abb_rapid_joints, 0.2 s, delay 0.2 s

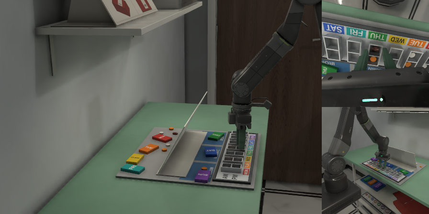R joints -1 34 107 0 39 -13, 454 -58 49, 1 0 -100, -26 97 0, 33. Torso joints 441. Base. Camera 350 1448 645, 24 -93 -29, -97 -24 -3
MoveAbsJ [-1.2,34.4,106.5,-0.3,38.6,-13.4], vmax, fine, tool0;
g_MoveTo 32.9;
Set_torso [440.5];
Set_base [0.0,0.0,0.0];

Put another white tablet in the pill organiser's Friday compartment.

MoveAbsJ [-1.0,34.1,106.2,0.1,39.4,-13.8], vmax, fine, tool0;
